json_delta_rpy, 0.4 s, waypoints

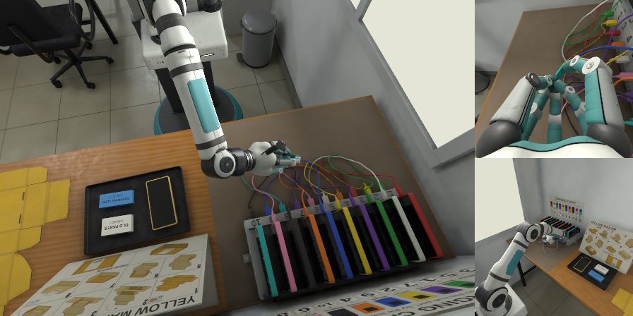R 649 318 899, -17 83 -54, 54 -38 -75, 2, tips 0 -11 147, 38 -14 147, 7 3 144, -2 8 151, -7 -3 151. Base. Camera 920 128 1599, -39 5 -92, 18 98 -2

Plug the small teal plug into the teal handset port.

{"arm": {"position": {"x": 27.9, "y": -25.0, "z": 3.1}, "rotation": {"roll": 7.4, "pitch": 8.0, "yaw": -12.6}, "grip": 0.00, "thumb": {"thumb_x": 0.0, "thumb_y": 8.0, "thumb_z": -4.0}, "index": {"index_x": -8.3, "index_y": 3.6, "index_z": -2.3}, "middle": {"middle_x": -7.0, "middle_y": -2.0, "middle_z": -3.0}, "ring": {"ring_x": 8.0, "ring_y": -16.0, "ring_z": -8.0}, "little": {"little_x": 16.0, "little_y": 6.0, "little_z": -8.0}}}
